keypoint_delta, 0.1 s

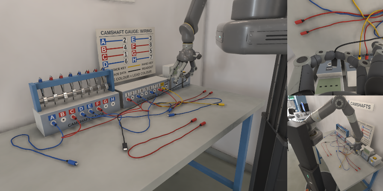R 248 287 1144, -1 100 3, -87 1 -50, 0, tips 0 -12 158, 30 108 170, 0 8 160, -30 107 170. Base. Camera 1255, -1 33 95, 100 4 0

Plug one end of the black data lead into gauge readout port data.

R518527536495500505500500498t500506497i500496502m500490494r500496503 B500500500
